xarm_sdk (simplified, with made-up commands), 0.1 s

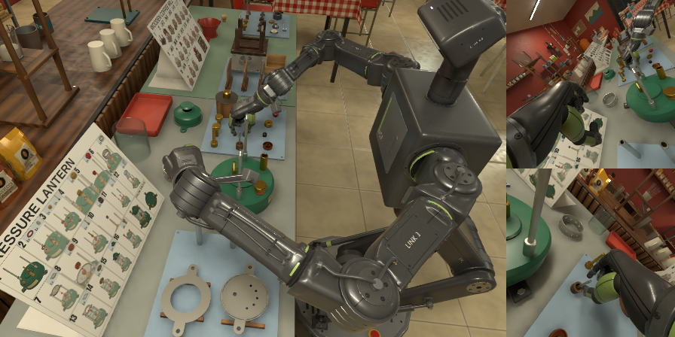R 500 -197 70, 9 1 -100, 99 15 9, 8, tips 15 30 125, 15 63 126, 6 44 75, -10 40 66, -21 39 60. L 563 190 246, 14 -34 -93, -37 85 -37, 28, tips 16 -17 107, 16 -76 108, 6 -44 74, -10 -40 66, -21 -39 59. Base. Camera 408 705 808, 3 -71 -71, -99 -9 5
right.set_servo_cartesian([499.6, -197.4, 69.8, 175.1, -0.1, 98.5])
right.set_gripper_position(74)
right.move_thumb(15.3, 29.9, 124.5)
right.move_index(15.4, 62.9, 125.8)
right.move_middle(6.3, 43.6, 74.7)
right.move_ring(-9.7, 40.3, 65.8)
right.move_little(-21.4, 39.1, 59.5)
left.set_servo_cartesian([562.9, 190.5, 245.7, -158.2, -0.5, -157.0])
left.set_gripper_position(246)
left.move_thumb(15.8, -17.2, 106.8)
left.move_index(16.4, -76.4, 108.2)
left.move_middle(6.4, -43.5, 74.3)
left.move_ring(-9.9, -40.4, 66.0)
left.move_little(-21.0, -38.9, 59.5)
base.move(0.0, 0.0, 0.0)

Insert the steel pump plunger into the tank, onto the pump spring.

right.set_servo_cartesian([499.5, -197.7, 69.7, 175.1, -0.1, 98.5])
right.set_gripper_position(53)
right.move_thumb(15.3, 33.0, 124.5)
right.move_index(15.8, 59.8, 125.8)
right.move_middle(6.2, 44.4, 74.3)
right.move_ring(-9.5, 40.2, 65.4)
right.move_little(-20.8, 39.3, 59.2)
left.set_servo_cartesian([563.0, 190.4, 245.6, -158.3, -0.5, -157.0])
left.set_gripper_position(247)
left.move_thumb(15.7, -17.1, 106.7)
left.move_middle(6.5, -43.7, 73.8)
left.move_little(-21.6, -38.8, 59.5)
base.move(0.0, -0.1, 0.0)
